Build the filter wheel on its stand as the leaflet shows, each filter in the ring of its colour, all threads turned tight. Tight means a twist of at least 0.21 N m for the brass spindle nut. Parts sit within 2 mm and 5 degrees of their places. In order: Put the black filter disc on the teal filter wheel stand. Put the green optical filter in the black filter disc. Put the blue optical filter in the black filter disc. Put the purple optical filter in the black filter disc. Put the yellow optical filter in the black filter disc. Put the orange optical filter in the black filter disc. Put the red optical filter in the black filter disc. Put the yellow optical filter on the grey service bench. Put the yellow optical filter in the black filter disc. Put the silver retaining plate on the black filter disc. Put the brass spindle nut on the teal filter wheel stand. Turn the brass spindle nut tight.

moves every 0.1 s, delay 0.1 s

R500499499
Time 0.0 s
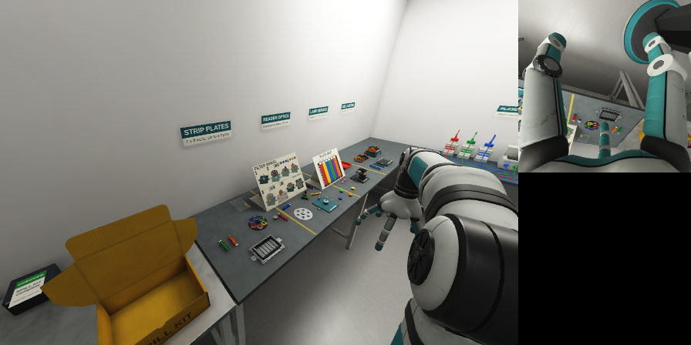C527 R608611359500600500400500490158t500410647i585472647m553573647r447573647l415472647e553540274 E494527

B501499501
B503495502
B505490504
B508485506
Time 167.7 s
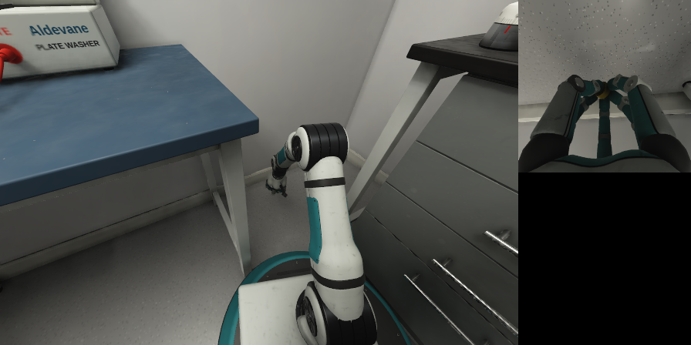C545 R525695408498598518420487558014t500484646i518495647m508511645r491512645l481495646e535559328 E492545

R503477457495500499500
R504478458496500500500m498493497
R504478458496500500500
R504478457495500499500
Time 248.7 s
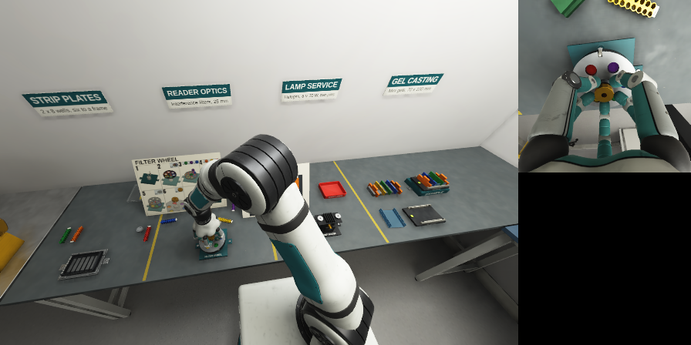C545 R449690339500600500563500423031t500477647i523493646m514519647r486519647l477493647e502550298 E492545

Rt500500499i496501500r503496500l505501500
R502499499t500502499i499500499r501499499l501500499
Rt500506497i495501497m496495497r503495497l505501497
R501499499500503500500t500509496i492503496m494492495r505493495l508503495
R501499499500522500500
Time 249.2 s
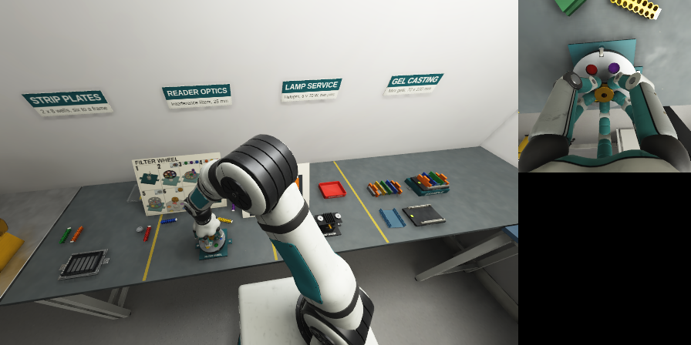C545 R449690339500600500565500424026t500478647i520493646m512516647r488516647l480493646e502550298 E492545

R502499499501541500500i494502497
R502498499501550500500i493503497m495492496r505492496l508502496
R501498499500552500500t500509496i492503496m494491495r505491495l510502495
R502498499500552500500t500510495i491504495m493490494r506490494l511503494
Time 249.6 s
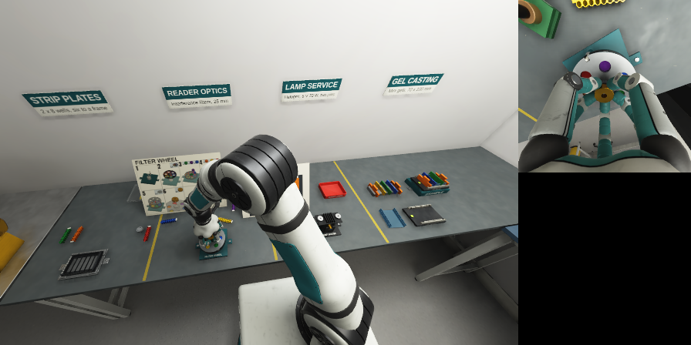C545 R449690339500600500510500400024t500479646i519493645m511516646r489516646l480494646e502550298 E492545

R502498499500552500500t500511495r506489494l512503494
R502498499500552500500
R502498499500552500500
R502498499500552500500
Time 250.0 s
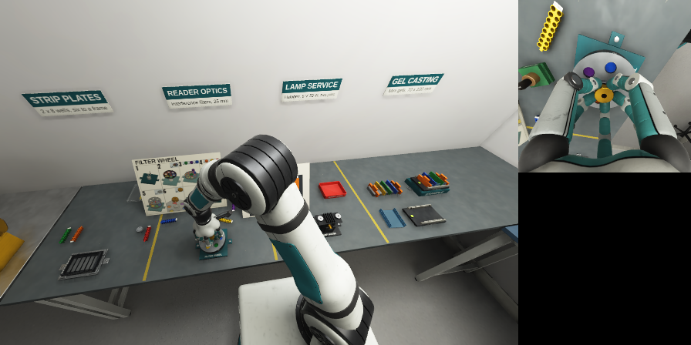C545 R449690339500600500437500423024t500479646i518494645m511516646r489516646l481494646e502550298 E492545

R502498499500552500500
R502498499500553500500
R502498499500553500500
R502498499500552500500m493489493r506488493
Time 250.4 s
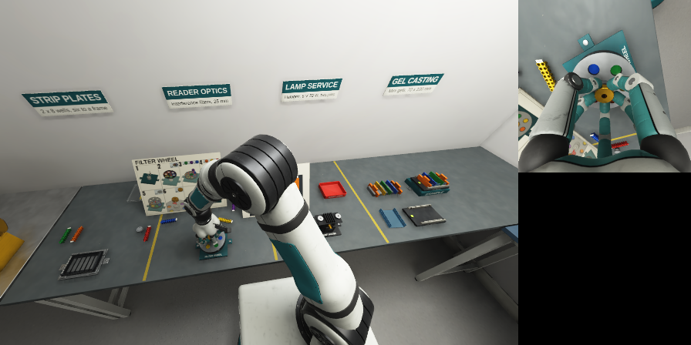C545 R449690339500600500402500480024t500480646i518494645m511516646r489516646l481494646e502550298 E492545

R502498499500552500500
R502498499500552500500
R502498499500552500500
R502498499500552500500
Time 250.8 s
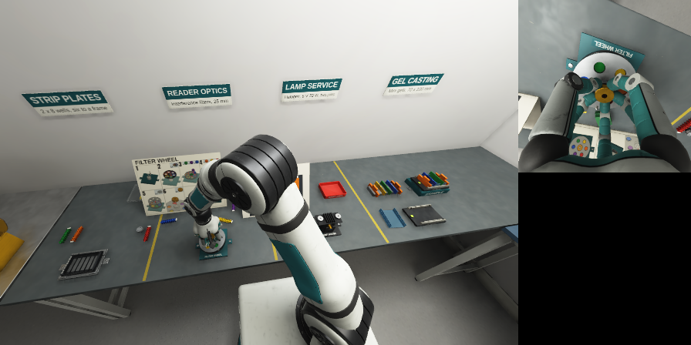C545 R449690339500600500417500555024t500480646i519494645m511516646r489516646l481494646e502550298 E492545

R502498499500552500500
R502498499500552500500
R502498499500552500500
R502498499500552500500
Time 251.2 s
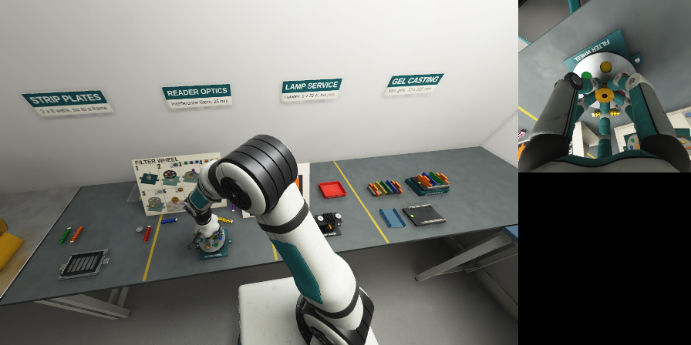C545 R449690339500600500479500598024t500480646i519494645m511516646r489516646l481494645e502550298 E492545

R502498498500552500500
R502498498500552500500
R502498499500552500500
R502498499500552500500
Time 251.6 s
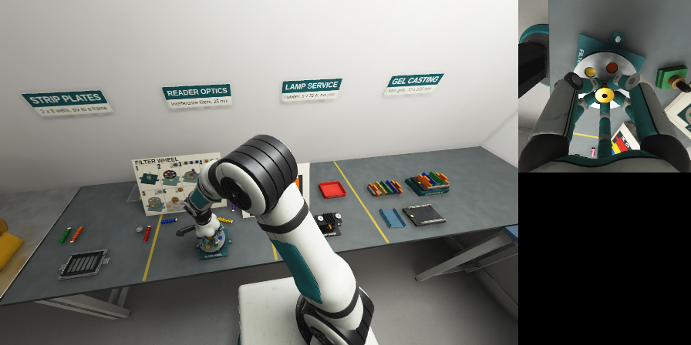C545 R449690339500600500562500578024t500479646i519494645m512516646r489516646l481494645e502550298 E492545

R502497499500552500500
R502497499500552500500
R502498499500552500500
R501498499500552500500
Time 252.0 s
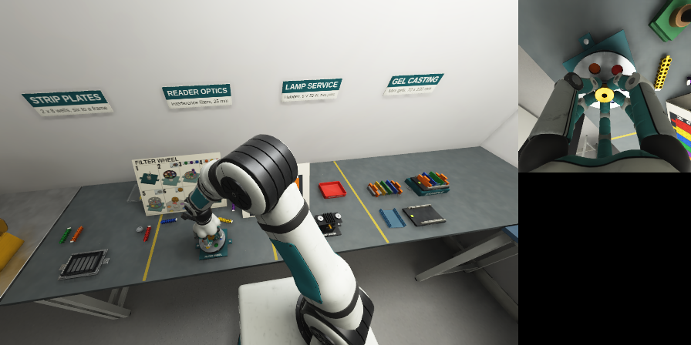C545 R449690339500600500598500521024t500479647i519494645m512516646r489516646l481494646e502550298 E492545

R501497499500549500500
R501497499500531500500
hold
hold
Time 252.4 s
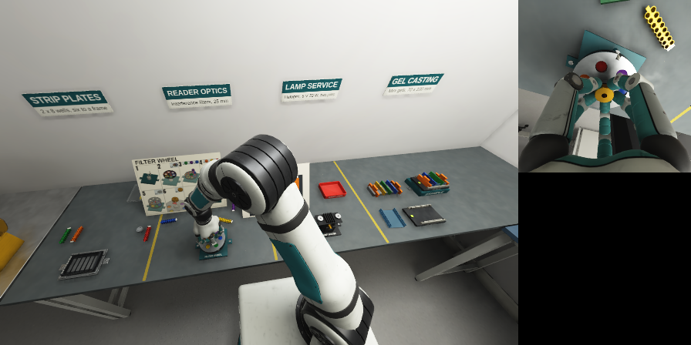C545 R449690339500600500591500458024t500479647i519494645m511516646r489516646l481494646e502550298 E492545

R502497499501500500500i492504496m493488493r504488494l511502495
hold
R501497499500500500500
Rt500508496i494503497m495491495r504492496l508502496
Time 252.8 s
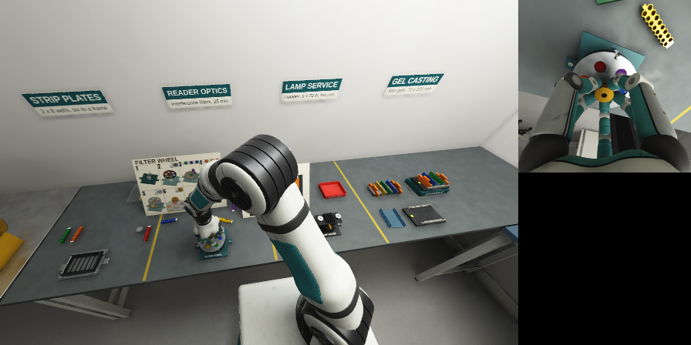C545 R449690339500600501590500456024t500479647i519494645m511515646r488515646l481493646e502550298 E492545

R501498499500502500500t500503499i498501499m498497499r501497499l503501499
R501498499500504500500t500499500i500499500m500501500r500501500l499500500
Ri501500500
Rm500501499r499500499
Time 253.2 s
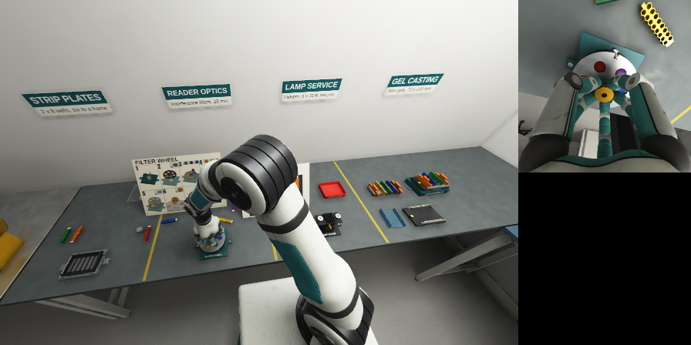C545 R449690339500600500589500454026t500478647i520493646m512516647r488517646l480494646e502550298 E492545

Rt500499499i501500499m501501499r499500499l499499499
R501498499500496500500t500497500i503499500m502502500r498502500l497499500
R502498499500478500500t500495499i505499500m503504500r496504500l495498500
R502499499500459500500t500497500i505499501
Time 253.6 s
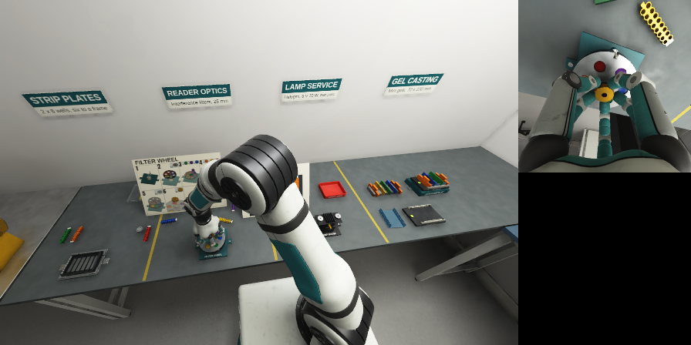C545 R449690339500600500590500456029t500476647i521493645m513518646r487518646l479493646e502550298 E492545

R501499499500450500500i503499501
R501499499500448500500m501502501r499502501
R501499499500448500500
R501499500500448500500
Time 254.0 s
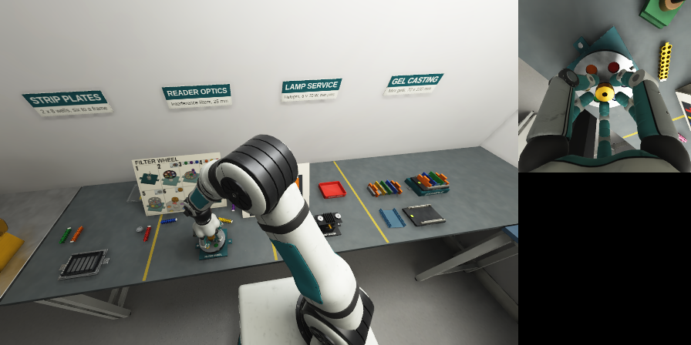C545 R449690339500600500597500522037t500473647i526492646m515521646r484521646l475491646e502550298 E492545

R501499500500448500500
R501499499500448500500
R501499499500448500500
R501499499500448500500
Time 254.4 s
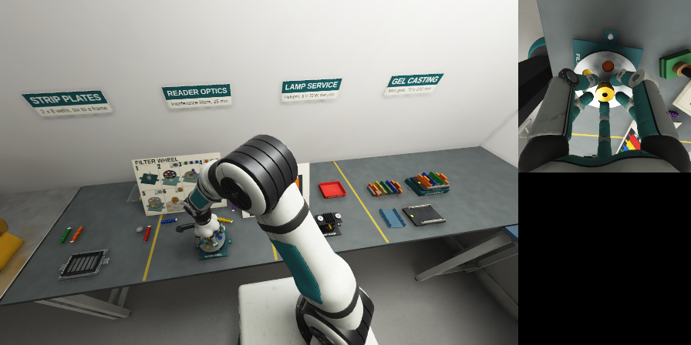C545 R449690339500600500553500585039t500473647i526491647m516522647r484522647l474491646e502550298 E492545

R501499499500448500500
R501499499500448500500
R501499499500448500500
R501499499500448500500
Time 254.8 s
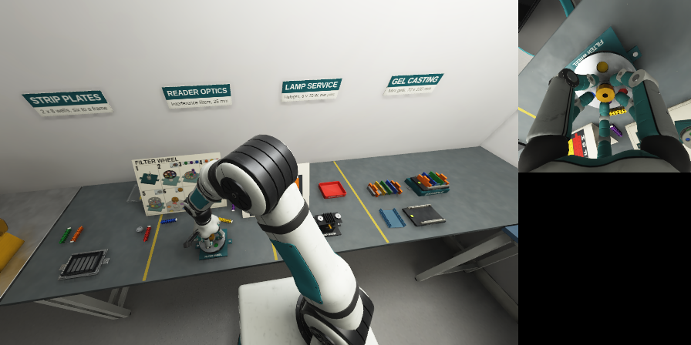C545 R449690339500600500478500598039t500473647i526491647m516522647r484522647l474491646e502550298 E492545

R501499500500448500500
R501499500500448500500
R502499499500448500500
R502499499500448500500
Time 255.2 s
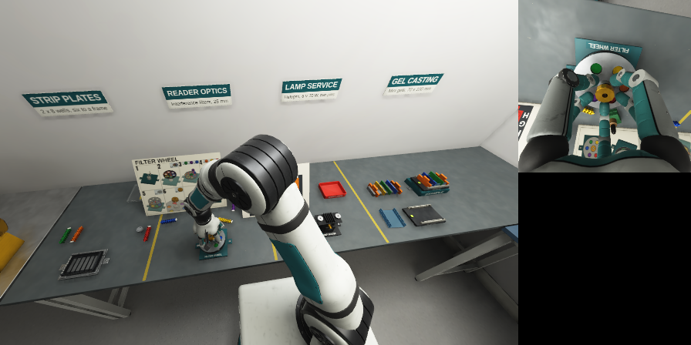C545 R449690339500600500416500554039t500473647i526491647m516522647r484522647l474491646e502550298 E492545

R501498499500448500500
R501499499500448500500
R501499499500448500500
R501499499500448500500
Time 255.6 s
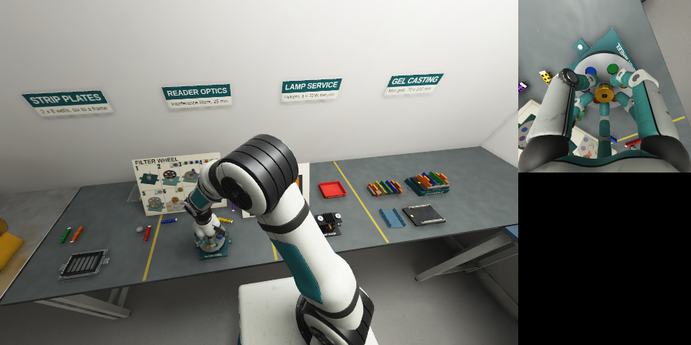C545 R449690339500600500402500479039t500473647i526491647m516522647r484522647l474491646e502550298 E492545

R501499499500448500500
R501499499500448500500
R501499500501448500500
R501499499501448500500
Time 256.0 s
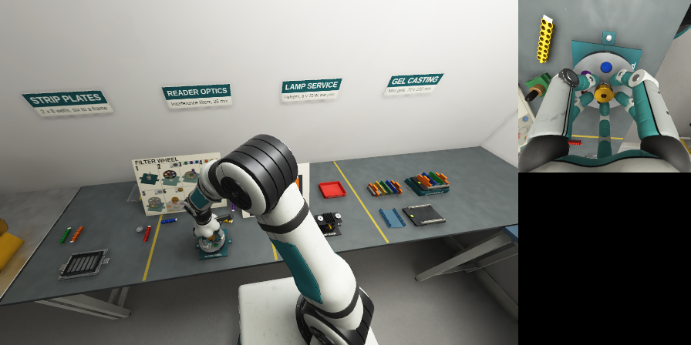C545 R449690339500600500446500416039t500473647i526491647m516522647r484522647l474491646e502550298 E492545

R501499499500448500500
R501499499500448500500
R501499500500448500500
R501499499500462500500
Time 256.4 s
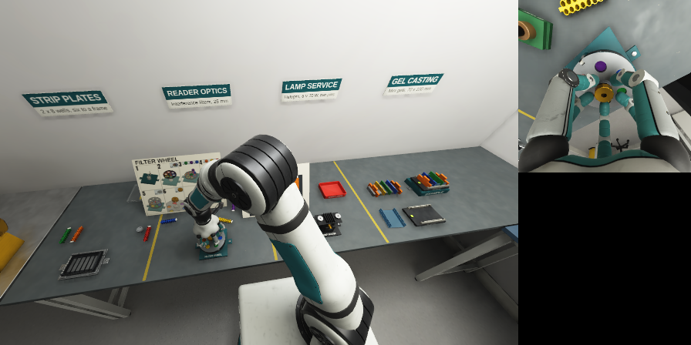C545 R449690339500600500530500405039t500473647i526491647m516522647r484522647l474491646e502550298 E492545

R501499499500483500500
hold
hold
R502499499500492500500t500502500i498501500m499498500r502498500l501501501
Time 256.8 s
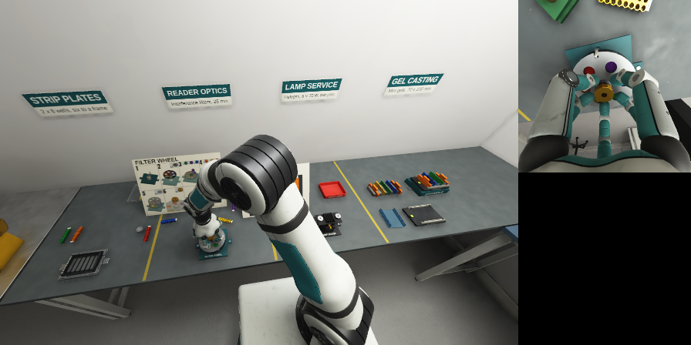C545 R449690339500600500553500415039t500473647i526491647m516522647r484522647l474491646e502550298 E492545

R502500499500486500500t500505500i495502500m497495500r503496500l504502501
R501500500500490500500t500505500r503496500l504502500
Rt500505500i495502500m497495500r503495500l506502500
Ri497501500m498498500r502497500l503501500
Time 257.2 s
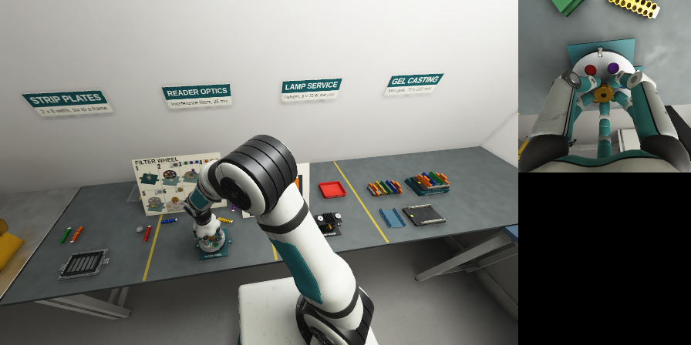C545 R449690339500600500564500423031t500477647i522493647m514519647r486519647l477493647e502550298 E492545

Rt500504498i495502497m496495497r504495497l506502497
Rt500506496i491503495m494492494r506492494l510503494
R502499499500503501500m494492495
R501498499500521501500m495494496r505494496
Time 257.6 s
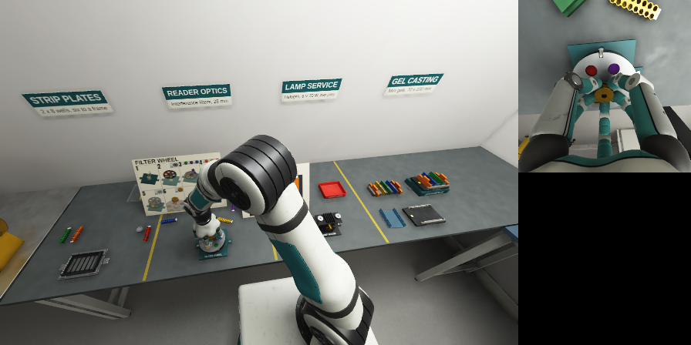C545 R449690339500600500564500423024t500479646i519494646m512515646r488516646l480494646e502550298 E492545

R501497499500541500500r504494497l509502496
R501498499500550500500t500507497i491503496m494493496r505493496l511502495
R501498499500552500500t500508497i490503495m493492495r506492495l512503494
R502497499500552500500t500508496i489504494m493491494r507491494l513503493
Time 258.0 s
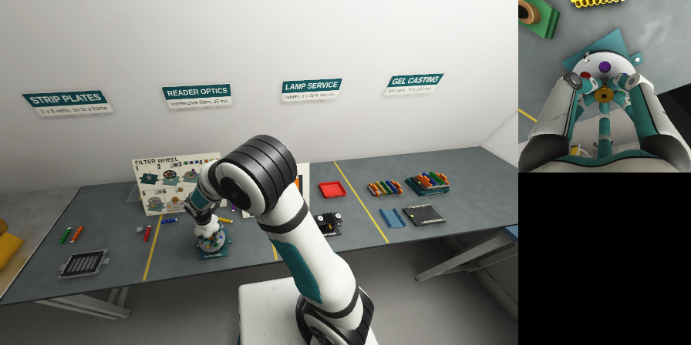C545 R449690339500600500509500400024t500480646i519494646m512515646r488516646l480494646e502550298 E492545

R502498499500552500500
R502498499500552500500t500508496l514503493
R502497499500552500500
R502497499500552500500
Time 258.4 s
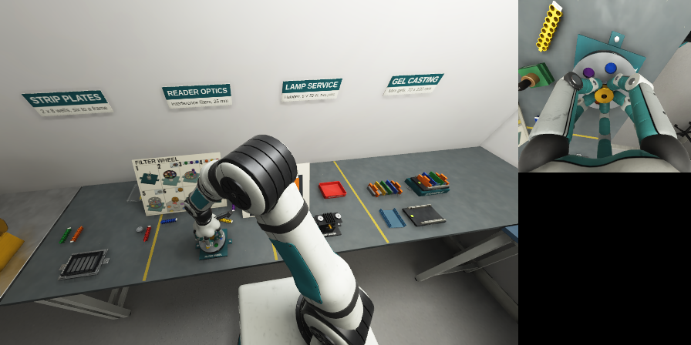C545 R449690339500600500444500417023t500480646i519494645m512515646r488516646l480494646e502550298 E492545

R502497499500552500500
R502497499500552500500
R502497499500553500500
R502497499500553500500
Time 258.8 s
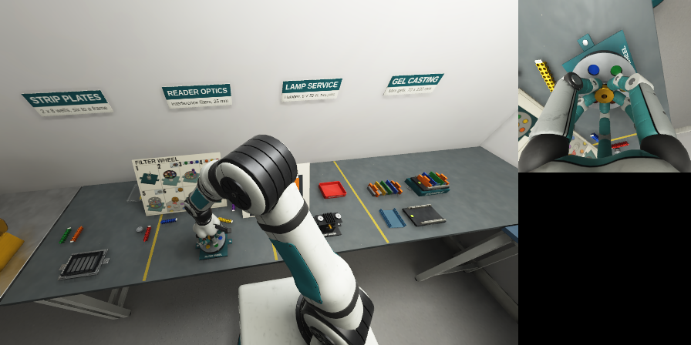C545 R449690339500600500402500480023t500480645i519494645m512515646r489516646l480494646e502550298 E492545

R502497499500552500500i489502494m492491494r506490494l514501493
R502497499500552500500
R502497499500552500500
R502497499500552500500
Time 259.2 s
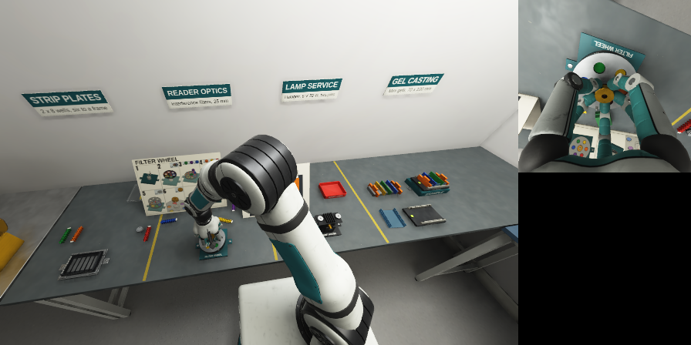C545 R449690339500600500417500555023t500480645i519494645m512516646r489516646l480494646e502550298 E492545

R502497499500552500500
R502497499500552500500
R502497499500552500500
R502497498500552500500
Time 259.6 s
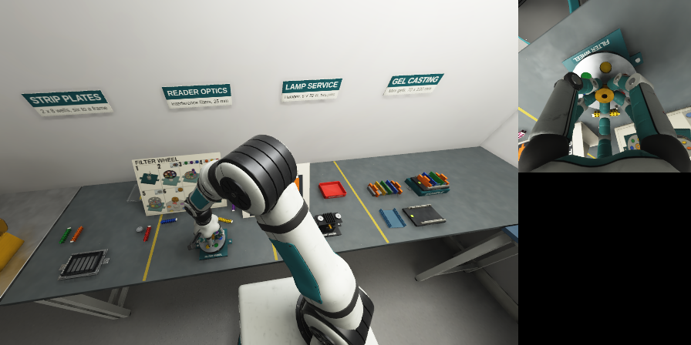C545 R449690339500600500480500598023t500480646i519494646m512515646r489516646l480494646e502550298 E492545

R502497498500552500500
R502497498500552500500
R502497498500552500500
R502497498500552500500
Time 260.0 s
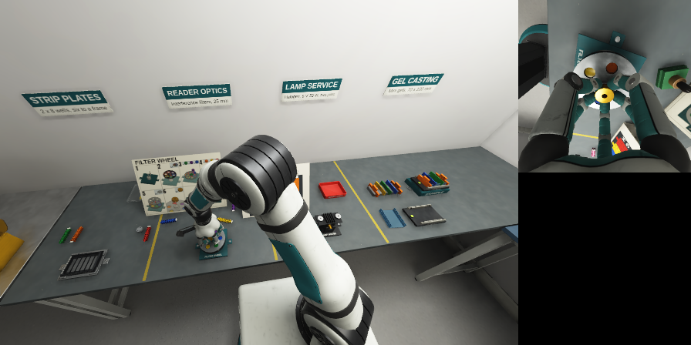C545 R449690339500600500555500584023t500480646i519494646m512515646r489516646l480494646e502550298 E492545

R502497499500552500500
R502497499500552500500
R502497498500552500500
R501497498500552500500i488503494m491492494r505491495
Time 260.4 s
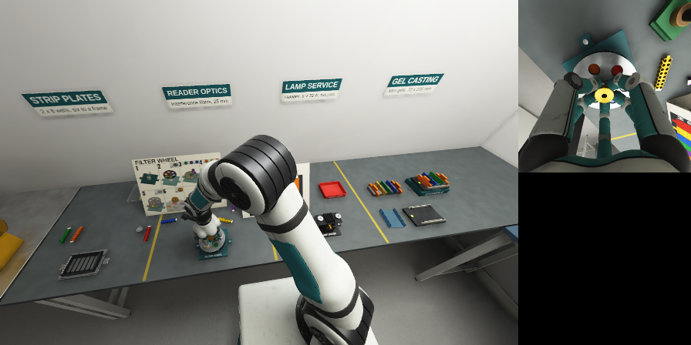C545 R449691339500600500598500521023t500480646i519494646m512515646r489516645l480494646e502550298 E492545

R501497499500549500500
R501497499500531500500
hold
Rt500507496i490502495m493494495r504493496l511502494
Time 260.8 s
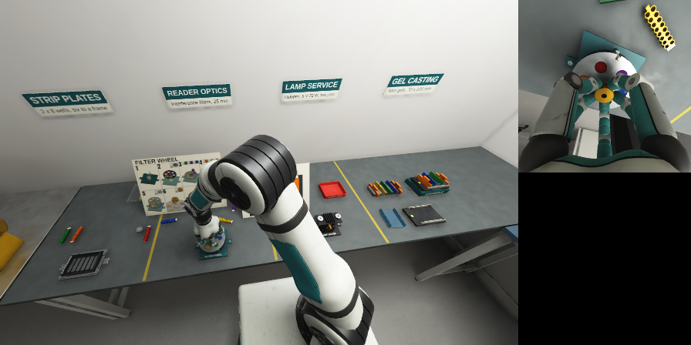C545 R449691339500600500590500457023t500480646i519494646m511515646r488515646l480493646e502550298 E492545

Rt500506497i492501497m494496497r503495497l509501496
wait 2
R502496499i492501496
R502495498
Ri491501496m494494496r504494497l511502495
Rt500508496i490502495m494493496r505493496l512503494
Rt500509496i488503494m493492495r505492496l513504493
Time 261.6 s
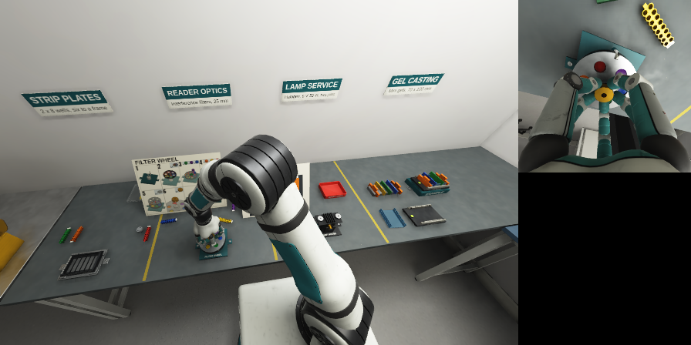C545 R450690339500600500590500457023t500479646i519493646m511515646r488515646l480493646e502550298 E492545

Rt500510495r506492495
R501496499500501500500t500505498i494501497m496496498r503496498l507502497
R501496499500503500500t500500499i501500500m500501500r500501500l500499500
R501496499500504501500t500499500l499500500
Rm500501500r499501500l499499500
Rt500499500i500499500
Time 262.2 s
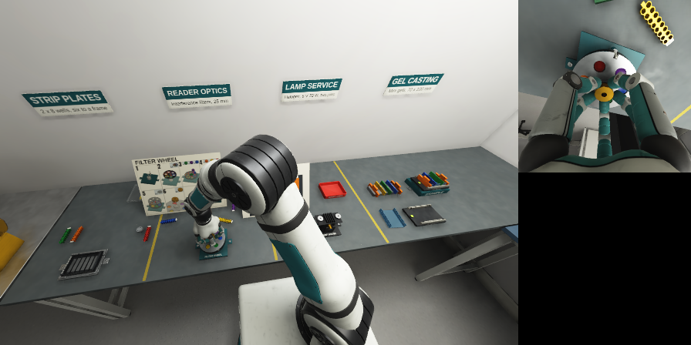C545 R449690339500600500588500453026t500478646i521493647m513516647r488516646l479493647e502550298 E492545

Rt500499500i501499500m500501500r499501500l499499500
R501499499501488500500t500496499i504498499m502504499r497503499l496499499
R501499499501467500500t500497500r498503500
R501499499500453500500i503499500m503504500r498503500l497499500
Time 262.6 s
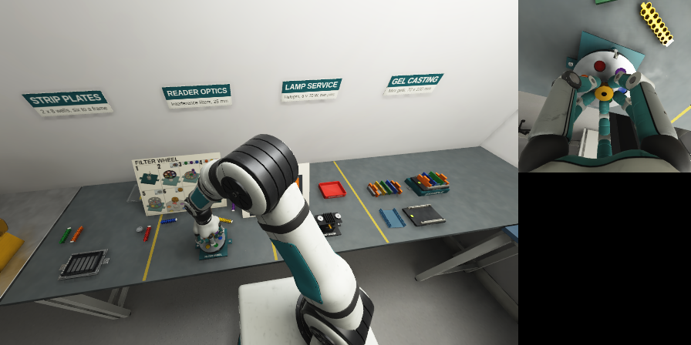C545 R449690339500600500591500459029t500476646i522492646m513518646r487517646l477492647e502549298 E492545

R501499499500449500500i502500501r499503501
R502499499500448500500t500499501l499500501
R502499499500448500500t500499500
R501499500500448500500r499501500
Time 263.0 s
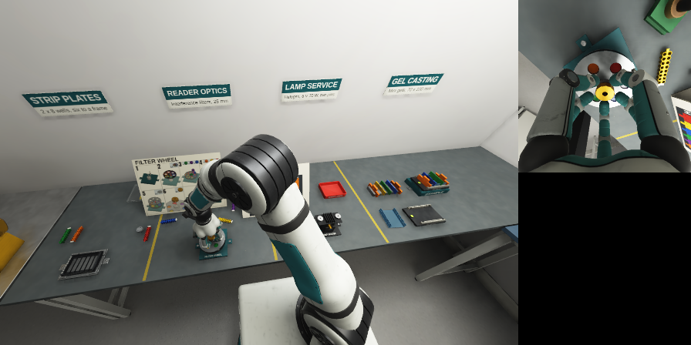C545 R449690339500600500595500531036t500474647i525491647m515521646r485520646l474491647e502549298 E492545

R501499500500448500500
R501499499500448500500
R501499499500448500500
R501498499500448500500
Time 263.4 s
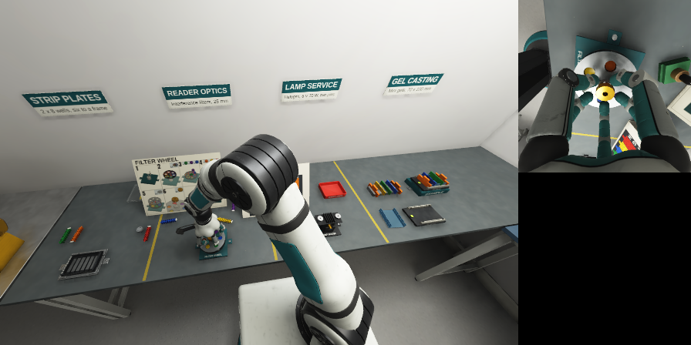C545 R449690339500600500545500589038t500473646i526491647m516521646r484521646l474491647e502550298 E492545

R501498499500448500500
R501499499500448500500
R501499499500448500500
R501499499500448500500
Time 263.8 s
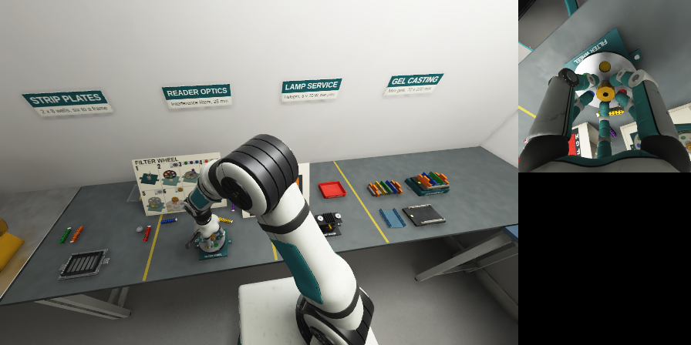C545 R449690339500600500469500595038t500473646i526491647m516521646r484521646l474491647e502549298 E492545

R501499499500448500500
R501499500500448500500
R501499500500448500500
R502499499500448500500
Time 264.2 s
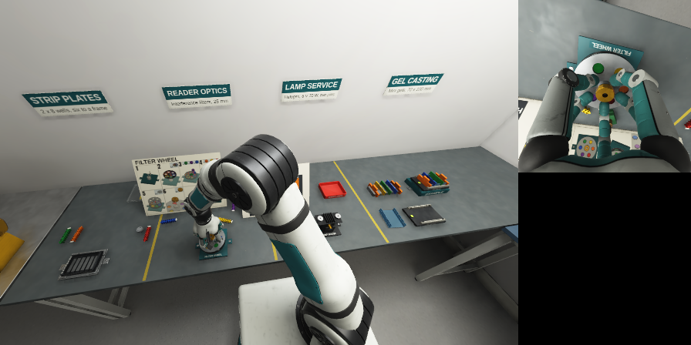C545 R449690339500600500411500546038t500473646i526491647m516521646r484521646l474491647e502550298 E492545

R502499499500448500500
R501499499500448500500
R501499499500448500500
R501499499500448500500
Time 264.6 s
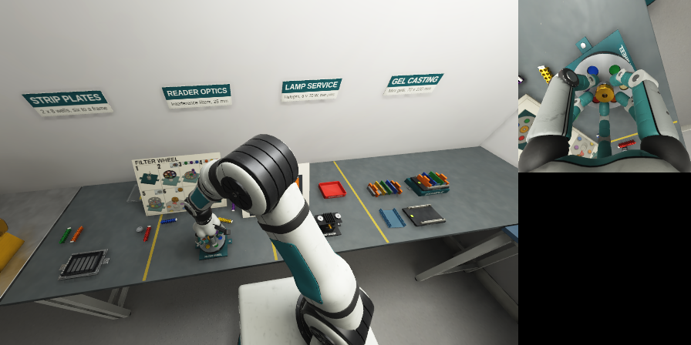C545 R449690339500600500405500470038t500473646i526491647m516521646r484521646l474491647e502550298 E492545

R501499499500448500500
R501499499500448500500
R501499499500448500500
R501499499500448501500
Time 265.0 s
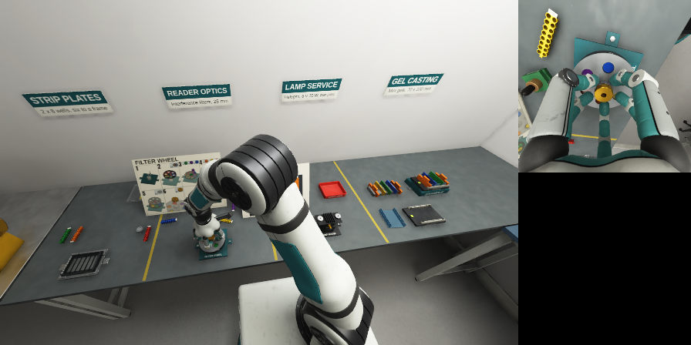C545 R449690339500600500454500411038t500473646i526491647m516521646r484521646l474491647e502550298 E492545

R501499499500448501500
R501498500500448500500
R501498500501453500500
R501499499500472500500
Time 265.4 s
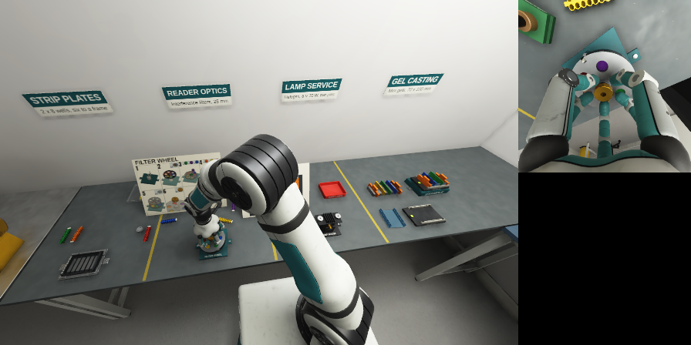C545 R449690339500600500530500405038t500473646i526491647m516521646r484521646l474491647e502550298 E492545

R501499499500491500500
hold
R502499499
R502499499500498500500t500502500i498501500m499499500r501499500l503501499
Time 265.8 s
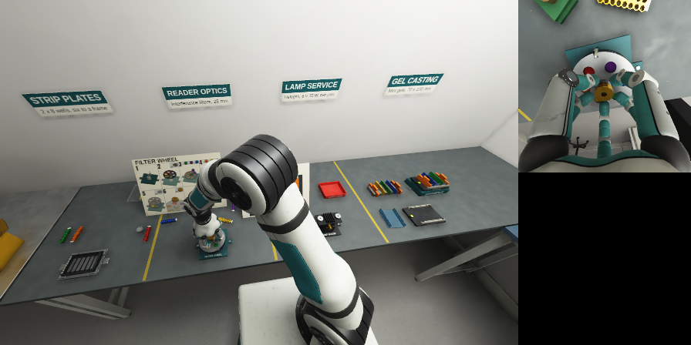C545 R449690339500600500552500415038t500473646i526491647m516521646r484521646l474491647e502550298 E492545

R501500499500492500500t500504500i495502500m498497500r503497500l505502499
R501500499500487500500t500504500l505502500
R501500499500490500500t500505500i495502500m497497500r503497500l504502500
Rt500505500i495501500m497497500r502497500l504501500
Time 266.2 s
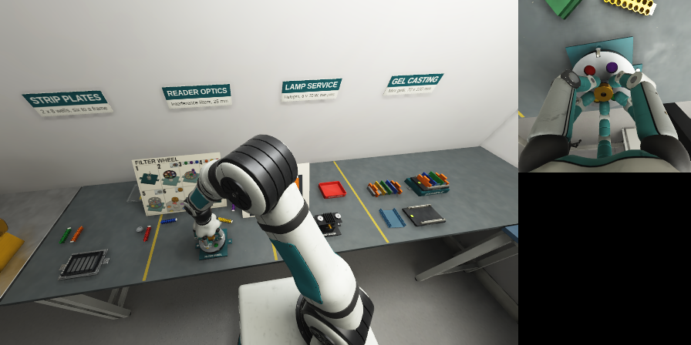C545 R449690339500600500561500421032t500476646i522493647m514519646r486519646l478493646e502550298 E492545

Rt500499500m497497500r502497500l504501500
Rt500502499i496501498m499498499r501498499l504501498
Rt500506496i492503495m497494496r504494496l509503495
R501499499500505501500t500511495i487505493m494491494r507491494l513504493
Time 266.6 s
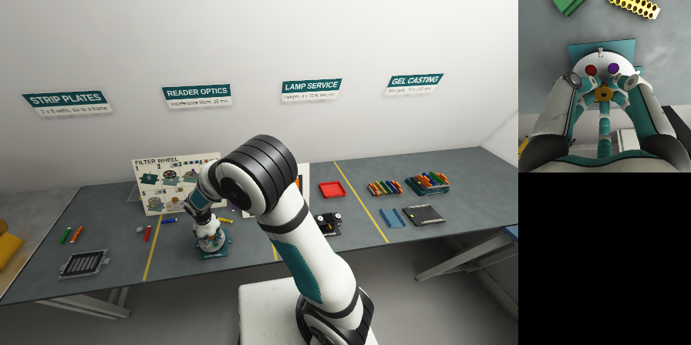C545 R449690339500600500564500423026t500477647i519493647m512516646r488517646l480493647e502550298 E492545

R501499499500524501500i487504492
R501498499500543500500r505491495l513503493
R502498499500551500500i488505493m494492495
R502498499500552500500
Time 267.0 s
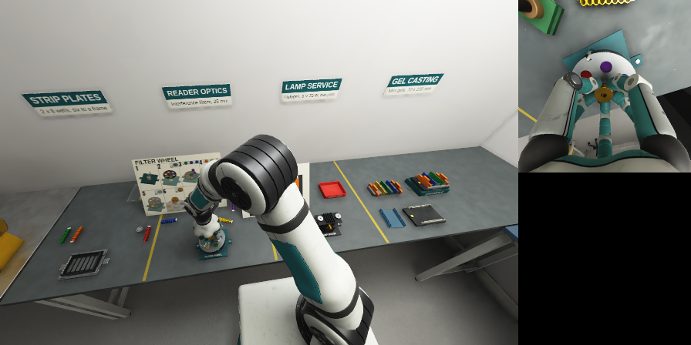C545 R449690339500600500516500401024t500479646i518494646m511515645r489517645l480494646e502550298 E492545

R502498499500552500500
R501498499500552500500
R501498499500552500500
R502498499500552500500
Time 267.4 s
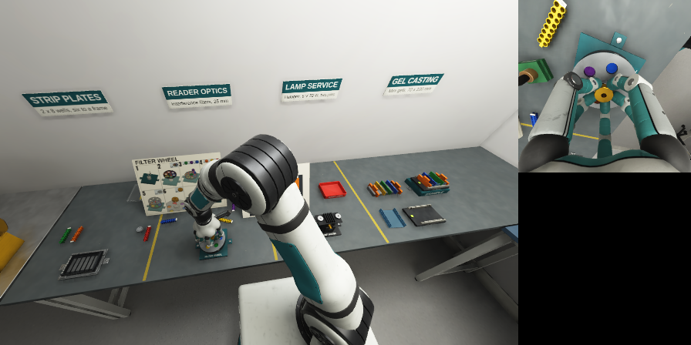C545 R449690339500600500450500414024t500479646i518494646m511515645r489517645l480494646e502550298 E492545

R502498499500552500500
R502498499500552500500
R502498499500552500500
R502498499500552500500i489504494r505489494l514502493
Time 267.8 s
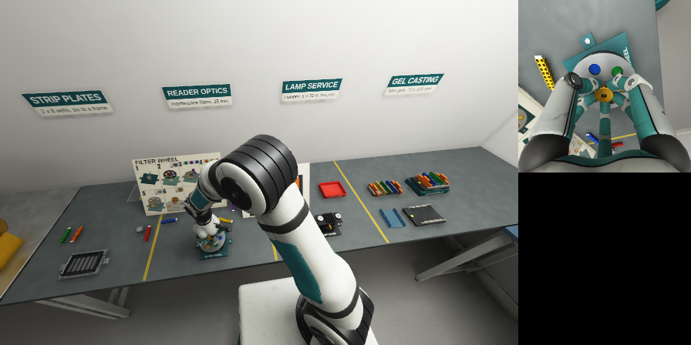C545 R449690339500600500401500483024t500480646i518495646m511516645r489517646l480495646e502550298 E492545

R502498499500552500500
R502498499500552500500
R503498499500552500500
R503498499499552500500
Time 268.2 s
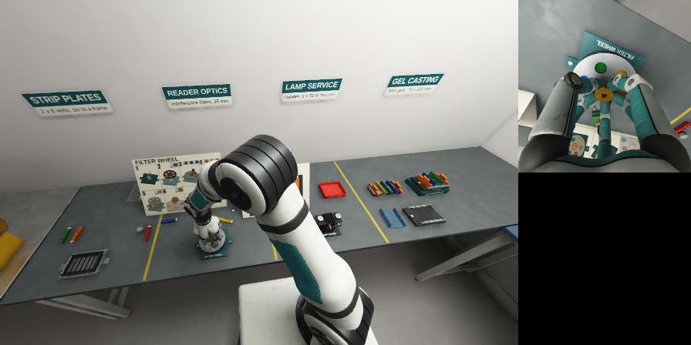C545 R449690339500600501413500549024t500480646i518495646m511516645r489517646l481495646e502550298 E492545

R503498499499552500500
R503498499500552500500
R503498499500552500500
R503498499500552500500
